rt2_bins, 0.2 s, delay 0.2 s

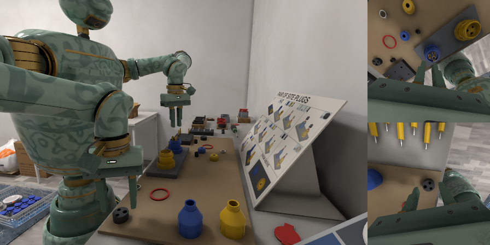R 369 -303 48, 1 0 -100, -94 -34 -1, 49. L 406 76 138, 0 0 -100, -75 -67 0, 17. Camera 572 -614 303, -19 96 -22, 98 19 -1

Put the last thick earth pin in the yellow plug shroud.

0 128 128 128 128 128 128 142 122 170 121 129 128 179 216
